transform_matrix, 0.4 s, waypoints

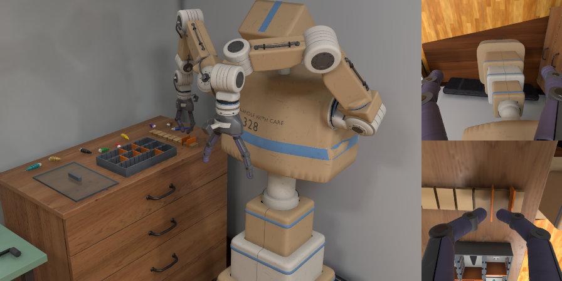R -142 -588 67, 0 1 -100, -2 100 1, 12, tips 0 -15 146, 0 14 146. L 401 81 294, 0 0 -100, 0 -100 0, 126, tips 0 75 146, 0 -74 147. Base. Camera 1336 832 856, -70 -60 -38, -65 76 0
right matrix: -1.000 -0.015 -0.001 -0.142 -0.015 1.000 0.006 -0.588 0.001 0.006 -1.000 0.067; gripper: 0.012; thumb: 0.000 -0.015 0.146; index: 0.000 0.014 0.146
left matrix: 1.000 0.000 -0.002 0.401 0.000 -1.000 0.002 0.081 -0.002 -0.002 -1.000 0.294; gripper: 0.126; thumb: 0.000 0.075 0.146; index: 0.000 -0.074 0.147
base: 0.000 0.000 0.000

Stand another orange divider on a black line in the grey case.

right matrix: -1.000 -0.015 -0.001 -0.141 -0.015 1.000 -0.001 -0.587 0.001 -0.001 -1.000 0.041
